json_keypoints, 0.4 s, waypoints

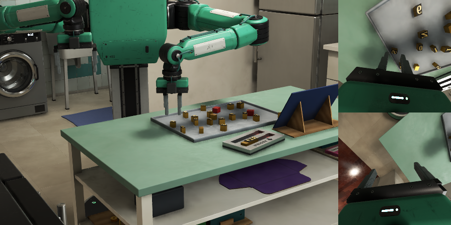R 574 -200 1100, 0 0 -100, 0 100 0, 110. L 554 127 926, 0 1 -100, 21 98 1, 34. Base. Camera 2295 -88 1450, -95 11 -29, 12 99 -2
{"right": {"points": [574.1, -199.8, 1219.6, 573.8, -264.8, 1099.6, 573.8, -134.8, 1099.6]}, "left": {"points": [553.9, 126.5, 1045.6, 559.9, 153.5, 925.7, 548.6, 100.7, 925.4]}, "base": [0.0, 0.0, 0.000]}

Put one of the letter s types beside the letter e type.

{"right": {"points": [574.0, -199.4, 1219.6, 573.8, -264.5, 1099.7, 573.8, -134.5, 1099.5]}, "left": {"points": [549.3, 126.0, 1009.9, 555.9, 152.6, 890.0, 542.7, 100.3, 889.8]}, "base": [0.0, 0.1, 0.000]}
